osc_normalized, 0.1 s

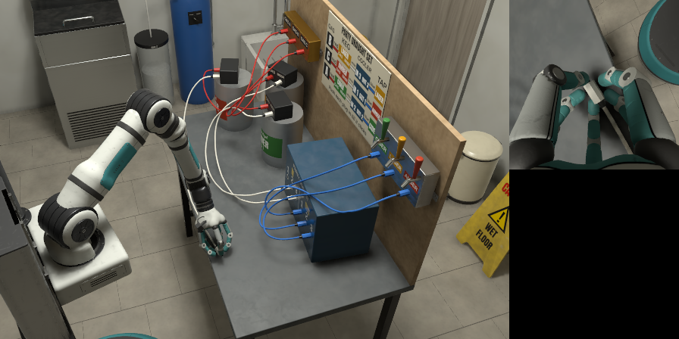R 487 3 30, -6 -60 -80, 8 80 -60, 31, tips 0 -25 146, 22 -7 146, 14 18 146, -14 18 146, -21 -7 146. Base. Camera -18 -1020 1452, 39 62 -68, 84 -54 0

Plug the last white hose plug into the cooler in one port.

[0.000, 0.010, 0.013, -0.107, 0.013, 0.000, 0.63, 0.000, 0.000, 0.000, 0.000, 0.000, 0.000, 0.000, 0.000, 0.000, 0.000, 0.000, 0.000, 0.000, 0.000, 0.000, 0.000, 0.000, 0.000]
